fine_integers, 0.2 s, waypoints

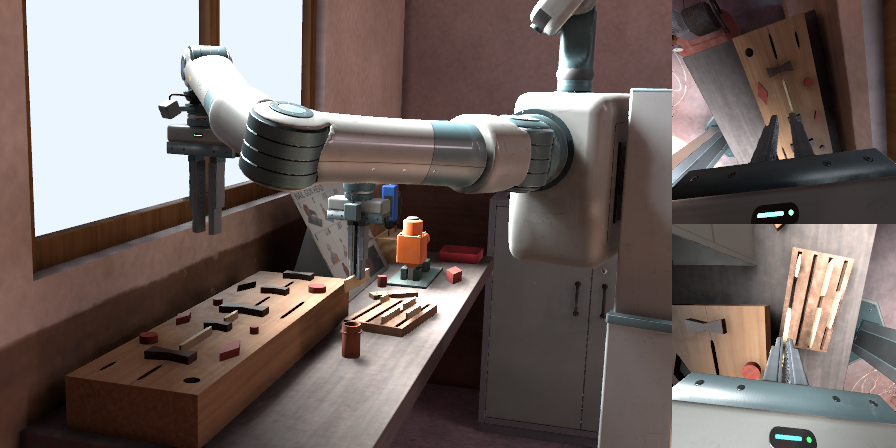R 511 -29 117, 0 -1 -100, -99 -11 0, 6. L 521 461 287, 0 0 -100, 100 10 0, 21. Base. Camera -373 1515 528, 51 -84 -17, -85 -52 2
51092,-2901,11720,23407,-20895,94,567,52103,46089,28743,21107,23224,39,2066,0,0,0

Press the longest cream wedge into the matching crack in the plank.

51485,7753,15318,23317,-21097,41,0,52105,46044,28774,21180,23201,3,2066,24,-61,-6
